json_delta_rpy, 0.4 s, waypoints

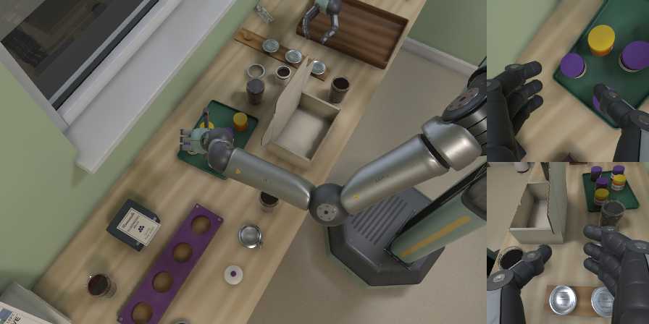R 619 -51 214, -25 83 -50, 96 28 -1, 37, tips 0 -29 145, 23 26 146, 0 26 146, -23 26 146. L 656 492 156, 56 -10 -82, -61 -72 -33, 60, tips 0 40 145, 23 -38 146, 0 -38 146, -23 -38 146. Base. Camera 144 828 1288, 28 -30 -91, -74 -68 0

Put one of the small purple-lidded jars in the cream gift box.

{"right": {"position": {"x": -0.1, "y": -0.2, "z": 0.0}, "thumb": {"thumb_x": 0.0, "thumb_y": 0.1, "thumb_z": -0.7}, "index": {"index_x": 0.0, "index_y": 0.4, "index_z": 0.1}, "middle": {"middle_x": 0.0, "middle_y": 0.4, "middle_z": 0.1}, "ring": {"ring_x": 0.0, "ring_y": 0.4, "ring_z": 0.1}}, "left": {"position": {"x": 34.2, "y": -12.7, "z": -42.6}, "rotation": {"roll": -16.9, "pitch": 6.2, "yaw": 26.4}, "thumb": {"thumb_x": 0.0, "thumb_y": 0.4, "thumb_z": 0.0}, "index": {"index_x": 0.0, "index_y": -0.2, "index_z": 0.4}, "middle": {"middle_x": 0.0, "middle_y": -0.2, "middle_z": 0.4}, "ring": {"ring_x": 0.0, "ring_y": -0.2, "ring_z": 0.4}}}
